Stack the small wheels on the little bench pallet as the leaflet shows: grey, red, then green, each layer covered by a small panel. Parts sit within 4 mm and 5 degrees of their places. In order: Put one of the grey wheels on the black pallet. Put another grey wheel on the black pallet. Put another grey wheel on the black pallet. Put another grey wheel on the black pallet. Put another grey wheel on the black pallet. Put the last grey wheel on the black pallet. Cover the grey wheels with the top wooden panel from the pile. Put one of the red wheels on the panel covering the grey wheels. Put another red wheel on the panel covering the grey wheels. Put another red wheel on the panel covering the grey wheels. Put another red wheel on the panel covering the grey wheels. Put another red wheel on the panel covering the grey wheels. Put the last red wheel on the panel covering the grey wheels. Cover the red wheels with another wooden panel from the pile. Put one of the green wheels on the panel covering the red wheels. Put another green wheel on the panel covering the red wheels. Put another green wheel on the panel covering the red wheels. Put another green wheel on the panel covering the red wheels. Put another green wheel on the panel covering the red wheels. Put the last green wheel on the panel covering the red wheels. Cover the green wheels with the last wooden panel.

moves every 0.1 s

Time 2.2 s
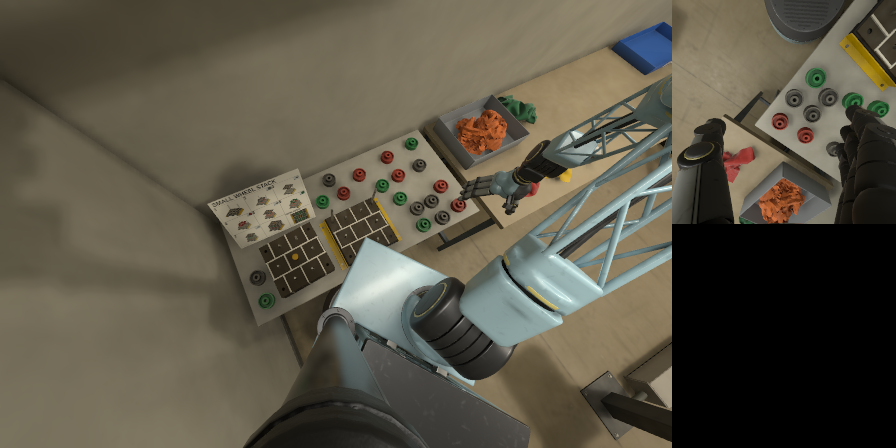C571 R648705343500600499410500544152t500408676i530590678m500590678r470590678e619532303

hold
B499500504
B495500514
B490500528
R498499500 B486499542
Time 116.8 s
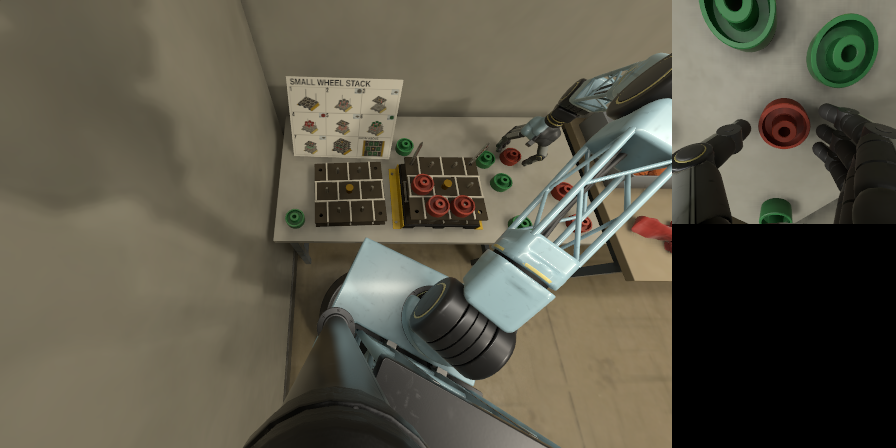C571 R690705400500600500435500576086t500444676i530552678m500554678r470553678e634569324

R500510499t500507500i500488500m500488500r500488500
Rt500506500i500488500m500488500r500488500
Rt500508500i500488500m500501500r500488500
Rt500510500i500489500m500502500r500488500
R500500500t500504500i500500499m500497500r500500499
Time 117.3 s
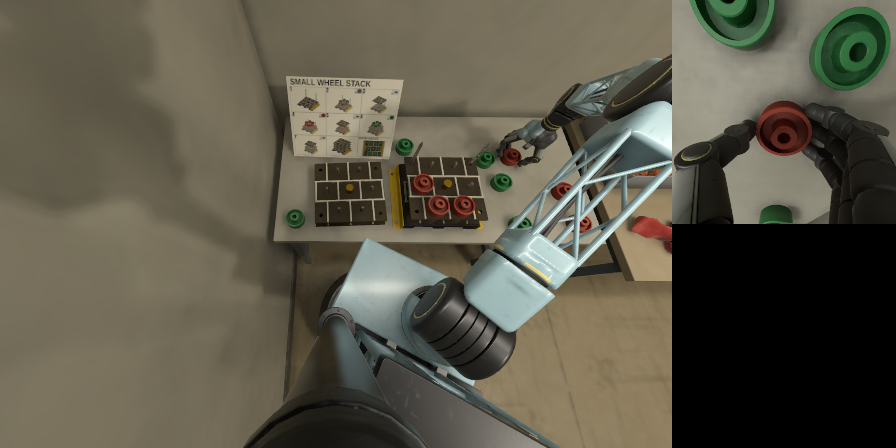C571 R690707399500600500435500576072t500453676i530535678m500548678r470537678e634571325

Rt500511498i500499499m500488499r500497499
Rt500519496i500494498m500484498r500493498
Rt500521496i500492499m500484498r500491498
R499498500t500523495i500490498m500481497r500488498
R499489500t500523495
R498478497
R491468489
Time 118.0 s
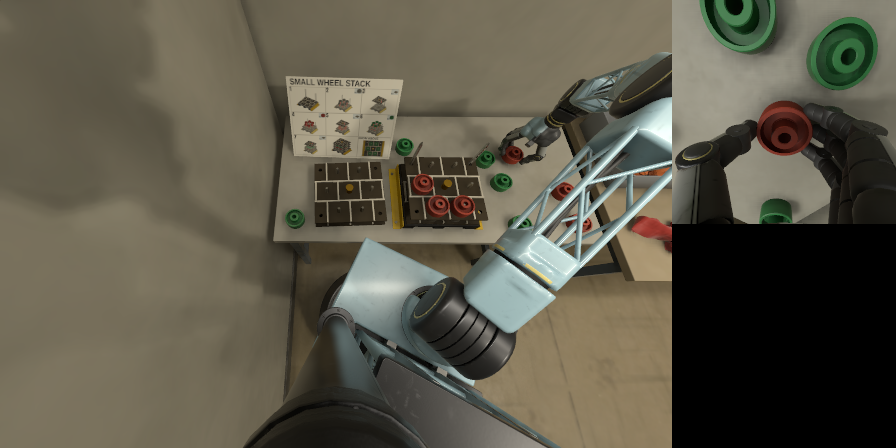C571 R689702398500600500435500576068t500454676i530534677m500546678r470536678e633568323

R482463479
R475466471500501500500
R470471465
R468478462499502501500
R467480461
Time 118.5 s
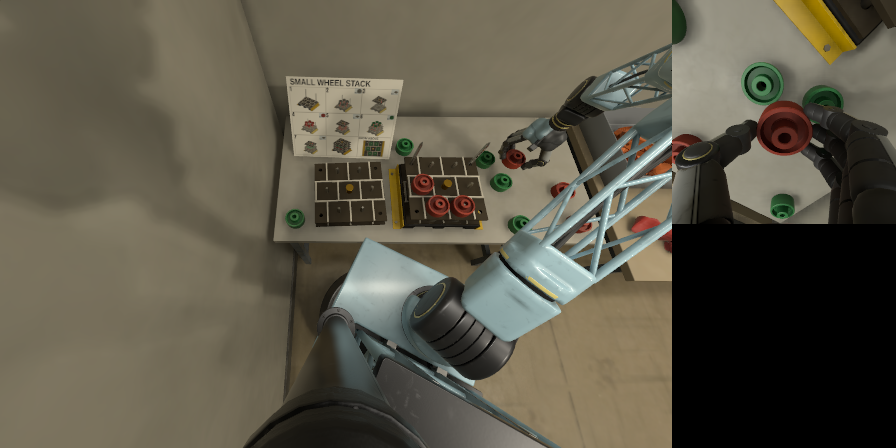C571 R674688381500600500437500578068t500454676i530534677m500546678r470535678e624544312

R466481461499502500500
R466481461
R466482461499501501500
R466482462499502501500
R465482463
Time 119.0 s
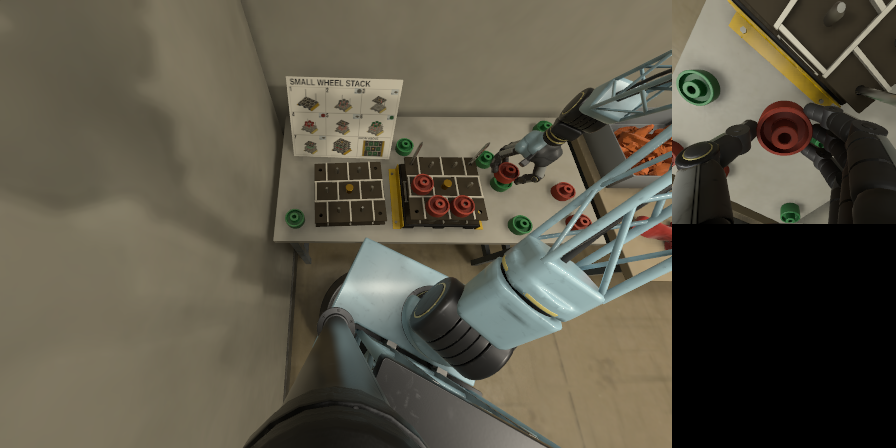C571 R655679360501600500439500579068t500454676i530534677m500546678r470535678e612525299

R461481466499501501500
R458481472499502501500
R456481480
R454483492500501500500
R456487503500501500500e472488497
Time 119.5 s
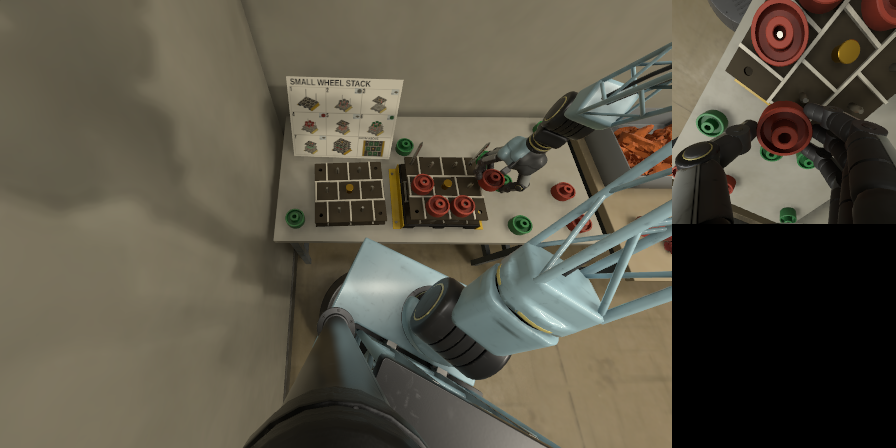C571 R632671349501600501441500581068t500454676i530534677m500546678r470535678e597512288

R467496507499501501500e482495505
R479503506
R491503502
hold
R500498500
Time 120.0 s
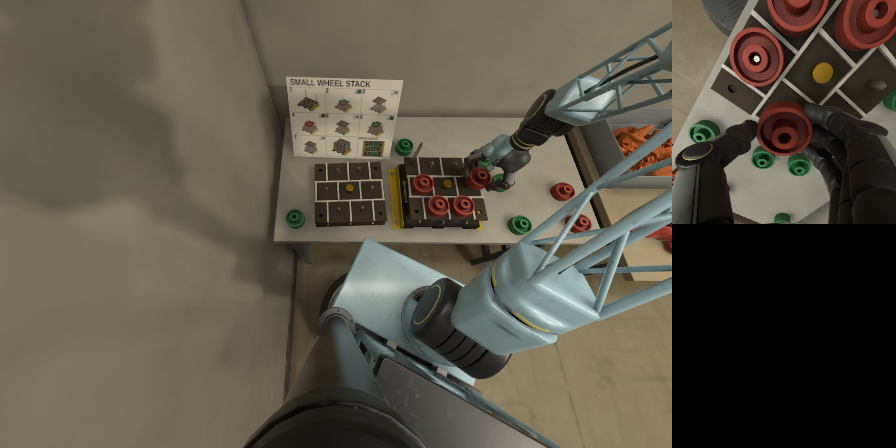C571 R624672351500600500442500581068t500454676i530534677m500546678r470535678e592511289

hold
hold
hold
R497500499
R496503498501500500500
R496505499
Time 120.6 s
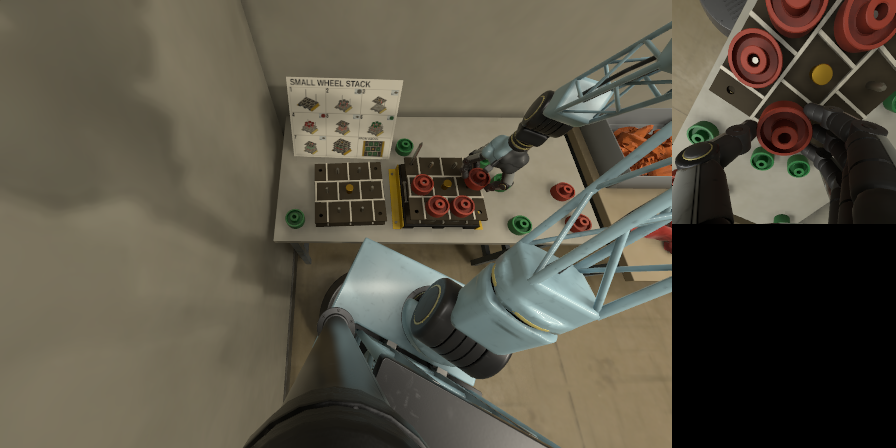C571 R623673351500600500442500581068t500454676i530534677m500546678r470535678e592512289

R499506499
R500510500
R500514500
R500515500
R500513499
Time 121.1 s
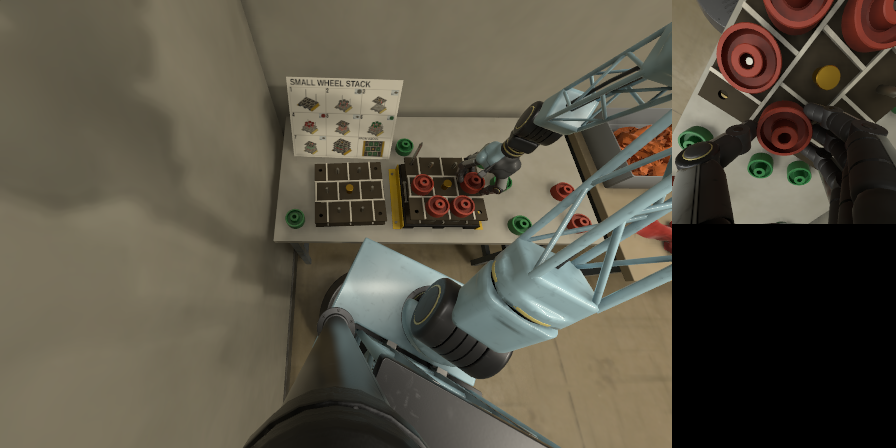C571 R623680351500600500442499581068t500454676i530534677m500546678r470535678e595515294

R500508499
R500504499
hold
hold
Ri500492499
